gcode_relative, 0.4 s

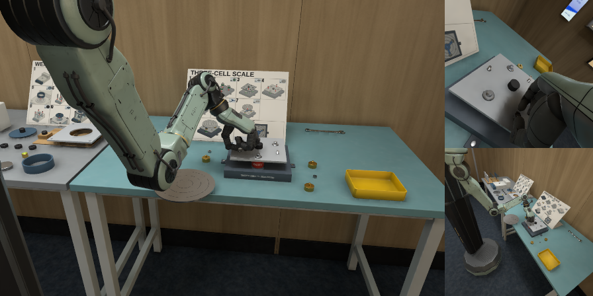R 580 267 919, 0 0 -100, 79 -61 0, 4, tips 21 40 128, 24 74 130, 8 52 89, -13 48 80. Base. Camera 20 -536 1405, 47 77 -44, 86 -52 0

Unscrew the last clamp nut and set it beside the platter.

G91 G1 X0.9 Y0.8 Z-1.2 A-0.1 B-0.3 C3.4 S5.4
